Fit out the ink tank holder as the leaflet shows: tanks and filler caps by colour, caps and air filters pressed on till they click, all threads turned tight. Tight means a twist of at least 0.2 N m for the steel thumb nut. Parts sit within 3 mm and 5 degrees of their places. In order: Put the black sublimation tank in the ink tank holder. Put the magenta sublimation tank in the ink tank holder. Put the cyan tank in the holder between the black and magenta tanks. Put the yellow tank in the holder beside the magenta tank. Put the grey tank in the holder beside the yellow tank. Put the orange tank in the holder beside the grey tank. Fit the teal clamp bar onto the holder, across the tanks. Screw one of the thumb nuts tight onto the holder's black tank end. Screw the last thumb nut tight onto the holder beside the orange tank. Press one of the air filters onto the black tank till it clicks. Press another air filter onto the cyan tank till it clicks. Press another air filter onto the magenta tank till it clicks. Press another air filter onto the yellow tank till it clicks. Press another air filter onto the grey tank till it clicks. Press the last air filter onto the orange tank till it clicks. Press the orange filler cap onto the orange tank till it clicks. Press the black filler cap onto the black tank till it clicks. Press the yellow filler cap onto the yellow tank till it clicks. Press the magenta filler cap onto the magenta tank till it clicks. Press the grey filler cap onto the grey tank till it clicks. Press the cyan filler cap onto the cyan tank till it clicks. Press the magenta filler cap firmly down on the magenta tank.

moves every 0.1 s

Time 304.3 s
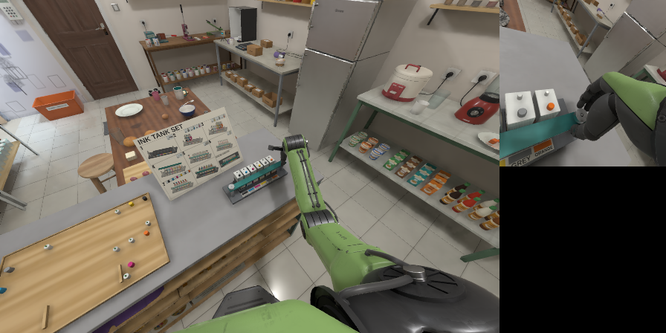C549 R543649390502600500517500598033t516523625i524570626m506572626r490540566e551619295

R496500500500472481500t498501500
R496499499501472482500m500499500
R496499499501481487500t500499500
R498500500500491494500
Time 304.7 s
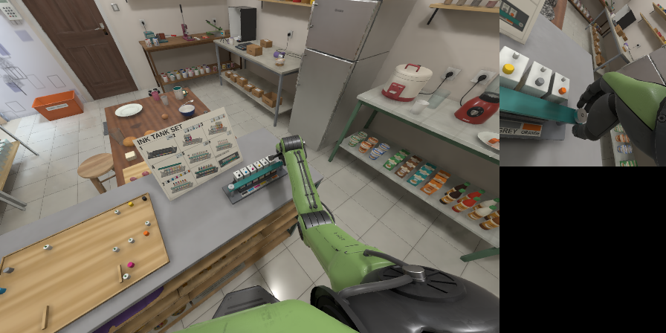C549 R542648390525597505481500598031t515524624i524570626m506570625r490540566e549620295

hold
R499501500
hold
hold
